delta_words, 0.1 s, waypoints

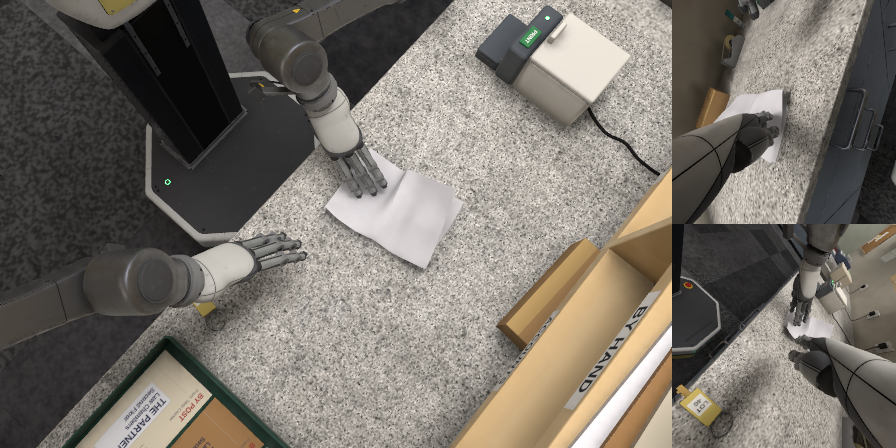R -156 844 91, 5 94 -34, 73 20 66, 39, tips 30 105 101, 29 155 104, 5 165 110, -19 156 105. L 10 931 379, 22 91 35, -39 -25 89, 38, tips 30 -105 101, 29 -155 105, 5 -162 115, -19 -156 105. Camera 953, -1 97 23, 100 1 0

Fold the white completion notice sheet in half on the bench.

R right 0 close 1t500500500i500499500m500500500r500500500 L left 1 down 4 tipaway 0t500501500i501501500m500496494
